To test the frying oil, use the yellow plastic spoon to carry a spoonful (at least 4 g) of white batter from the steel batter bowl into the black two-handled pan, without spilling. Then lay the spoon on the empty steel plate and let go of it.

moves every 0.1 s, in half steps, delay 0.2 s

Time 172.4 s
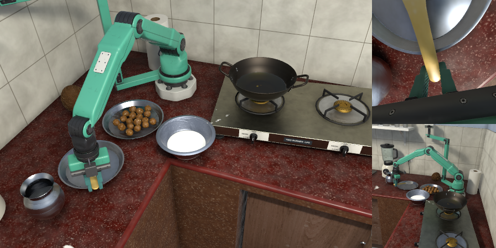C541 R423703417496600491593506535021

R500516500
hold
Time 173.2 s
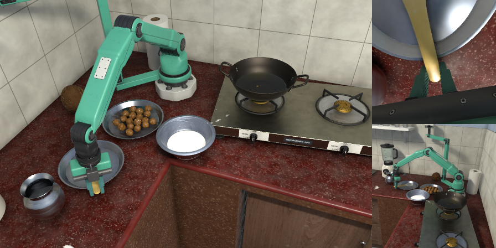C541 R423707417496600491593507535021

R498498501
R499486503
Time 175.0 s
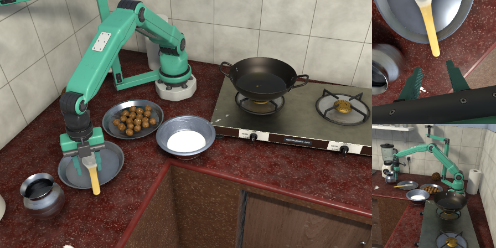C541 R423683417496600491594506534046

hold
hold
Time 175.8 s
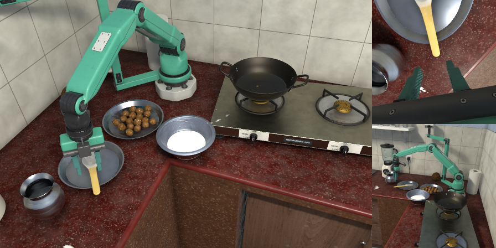C541 R423683417496600491594506534046

hold
hold
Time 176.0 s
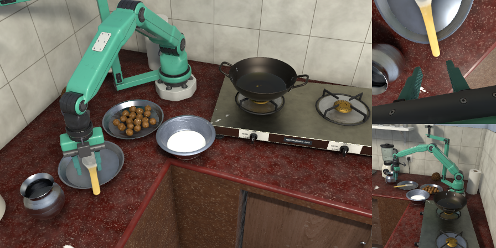C541 R423683417496600491594506534046

done
